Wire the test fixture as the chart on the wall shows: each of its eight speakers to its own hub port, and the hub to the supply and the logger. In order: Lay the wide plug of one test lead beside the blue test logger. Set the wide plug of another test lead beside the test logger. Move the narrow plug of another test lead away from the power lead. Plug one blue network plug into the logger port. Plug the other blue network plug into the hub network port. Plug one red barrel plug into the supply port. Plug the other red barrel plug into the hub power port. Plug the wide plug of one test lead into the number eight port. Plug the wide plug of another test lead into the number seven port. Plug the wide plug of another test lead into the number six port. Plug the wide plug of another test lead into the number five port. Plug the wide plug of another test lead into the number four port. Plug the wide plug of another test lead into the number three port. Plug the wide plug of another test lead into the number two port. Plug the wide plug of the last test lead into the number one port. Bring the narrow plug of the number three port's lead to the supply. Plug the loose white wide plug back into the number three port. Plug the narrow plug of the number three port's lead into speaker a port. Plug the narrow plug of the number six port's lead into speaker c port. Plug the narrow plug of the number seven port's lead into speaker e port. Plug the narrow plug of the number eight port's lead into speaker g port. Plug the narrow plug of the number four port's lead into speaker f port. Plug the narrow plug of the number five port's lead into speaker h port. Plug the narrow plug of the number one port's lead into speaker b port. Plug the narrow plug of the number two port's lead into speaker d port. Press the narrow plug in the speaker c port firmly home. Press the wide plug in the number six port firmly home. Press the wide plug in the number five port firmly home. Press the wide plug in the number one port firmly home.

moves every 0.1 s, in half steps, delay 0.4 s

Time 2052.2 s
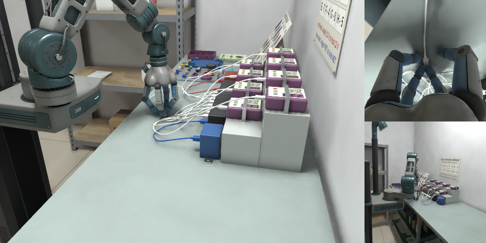C526 R484613508506599491599492485020t500472658i548500658m500511657r488500658e443496482

Ri497500500
Ri496500500
hold
Ri497500500
Ri497500500
Ri496500500
hold
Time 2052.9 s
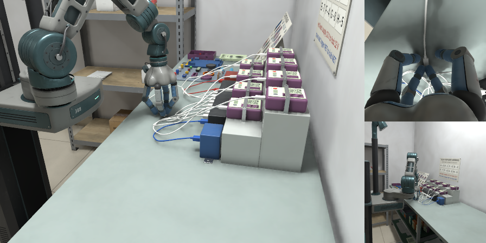C526 R484613508507599491599492485020t500472658i543500659m500511657r488500658e443496482

Ri496500500
R500504500498498499500i496500500
R500504500496494498500i496500500
R501504503495490497500i496500499
R501504503493490496500i496500499
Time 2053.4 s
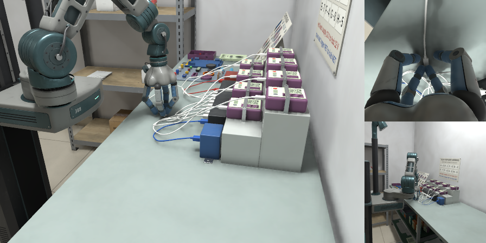C526 R484613508507599491599492485020t500472658i539500659m500511657r488500658e443496482

R501504503496492495500i496500499
R499504502497494496500r501500499
R500504500498496499500i497500500
Ri497500500
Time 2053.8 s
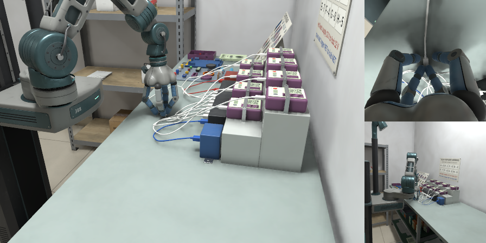C526 R484613509509599489599490490020t500472658i534500658m500511657r488500658e443496484

Rr502500499
Rr503500499
Rr504500498
hold
